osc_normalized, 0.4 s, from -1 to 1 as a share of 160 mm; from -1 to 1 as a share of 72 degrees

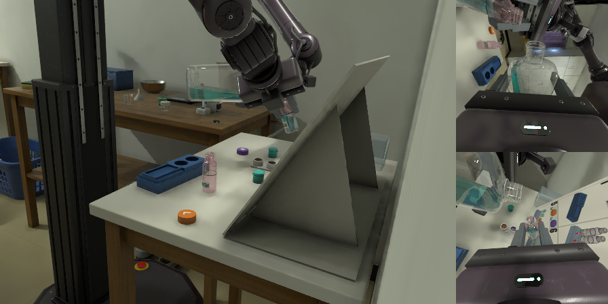R 435 79 152, 5 81 -59, 89 23 39, 26. L 329 92 191, -13 -99 -2, -11 0 99, 82. Base. Camera 691 -599 289, -47 83 -31, 86 51 5

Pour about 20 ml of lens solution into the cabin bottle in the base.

[-0.263, -0.396, 0.337, 0.052, 0.062, -0.205, 1.00, -0.005, -0.011, 0.003, 0.000, 0.000, 0.000, -0.31, 0.000, 0.000, 0.000]
